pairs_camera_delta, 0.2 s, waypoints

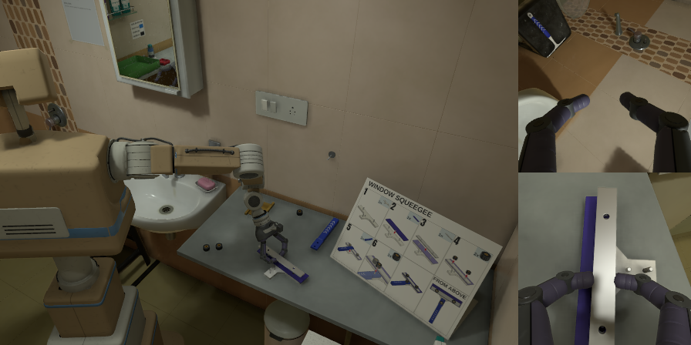R 69 309 1393, 38 91 14, -71 38 -60, 18, tips 0 -18 129, 0 16 130. L -895 -83 1539, -12 -7 99, -48 -87 -12, 35, tips 0 26 146, 0 -25 146. Base. Camera 1076, -1 -82 -57

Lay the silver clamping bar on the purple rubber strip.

R: position x=+0 y=+5 z=+2 rotation rx=+0.6 ry=-0.1 rz=-0.7 grip=-15 thumb thumb_x=+0 thumb_y=+11 thumb_z=-6 index index_x=+0 index_y=-18 index_z=-10 | L: position x=+0 y=+0 z=+0 grip=-1 thumb thumb_x=+0 thumb_y=+0 thumb_z=+0 index index_x=+0 index_y=+0 index_z=+0 | base forward=+0 left=+0 turn_left=+0.1
